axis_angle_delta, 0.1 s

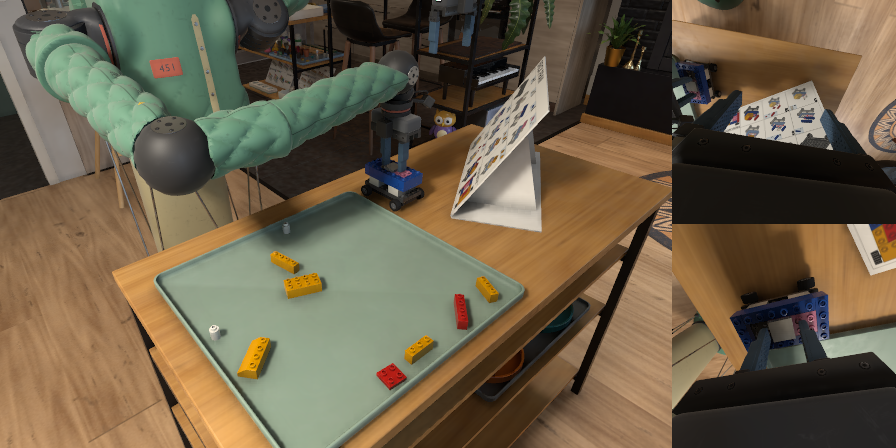R 547 326 93, 0 0 -100, 100 8 0, 41. L 438 600 300, 0 0 -100, 0 100 0, 110. Base. Camera 1260 -322 558, -69 46 -55, 57 82 -3

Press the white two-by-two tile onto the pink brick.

right position: 0.0 0.0 0.0; rotation: -0.41 0.91 0.04 0.2
left position: 0.0 0.0 0.0; rotation: -0.66 0.75 -0.02 0.1
base: 0.0 0.0 0.0
